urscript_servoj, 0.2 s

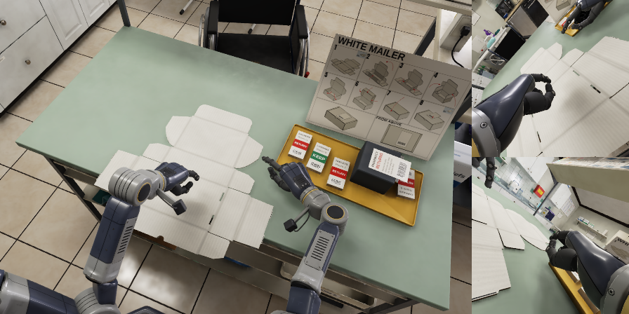R joints 41 57 -57 39 123 -60 -90, 677 -234 877, 38 49 -79, 48 62 62, 0, tips 33 78 94, 29 110 121, 5 40 64, -10 37 59, -22 38 55. L joints -67 44 49 101 -35 -89 -7, 493 -7 923, 0 0 -100, -99 17 0, 0, tips 33 -76 97, 29 -110 121, 6 -40 65, -10 -38 59, -22 -37 55. Torso joints 549. Base. Camera 159 -271 1753, 51 17 -84, 37 -93 4
servoj([0.7096, 0.9999, -0.9978, 0.6795, 2.1419, -1.0443, -1.5792]) # right
rq_move(255) # right
set_thumb([0.033, 0.078, 0.094]) # right
set_index([0.029, 0.110, 0.121]) # right
set_middle([0.005, 0.040, 0.064]) # right
set_ring([-0.010, 0.037, 0.059]) # right
set_little([-0.022, 0.038, 0.055]) # right
servoj([-1.1634, 0.7685, 0.8510, 1.7542, -0.6092, -1.5467, -0.1184]) # left
rq_move(255) # left
set_thumb([0.033, -0.076, 0.097]) # left
set_index([0.029, -0.110, 0.121]) # left
set_middle([0.006, -0.040, 0.065]) # left
set_ring([-0.010, -0.038, 0.059]) # left
set_little([-0.022, -0.037, 0.055]) # left
set_torso([0.549])
set_base([0.000, 0.000, 0.0000])

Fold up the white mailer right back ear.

rq_move(160) # left
set_thumb([0.024, -0.020, 0.126]) # left
set_index([0.022, -0.105, 0.124]) # left
set_middle([0.005, -0.070, 0.116]) # left
set_ring([-0.011, -0.049, 0.103]) # left
set_little([-0.022, -0.040, 0.084]) # left
set_base([0.000, 0.000, -0.0001])
